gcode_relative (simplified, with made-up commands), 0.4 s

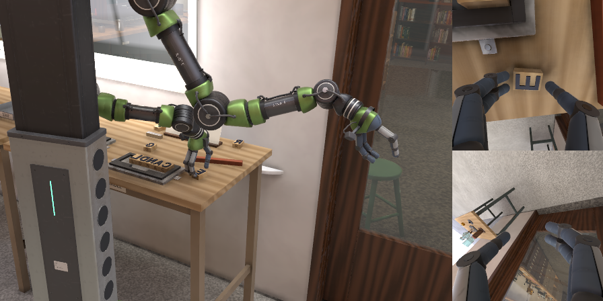R 92 -913 265, 4 -57 -82, 54 71 -46, 57, tips 0 -38 146, 12 37 146, -12 36 147. L 303 -295 35, 6 -3 -100, 91 -41 6, 58, tips 0 38 145, 12 -37 147, -12 -37 147. Base. Camera -1246 -790 795, 89 23 -39, 26 -97 3

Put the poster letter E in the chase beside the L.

T1 G91 G1 X0.0 Y0.0 Z0.0 A0.0 B0.0 C0.0 S56.7
T2 G91 G1 X-0.2 Y0.3 Z-6.2 A0.0 B0.0 C0.0 S32.0
T2 M100 (thumb) 0.0 -12.6 -1.7
T2 M100 (index) 0.0 10.1 -0.8
T2 M100 (middle) 0.0 10.2 -1.8
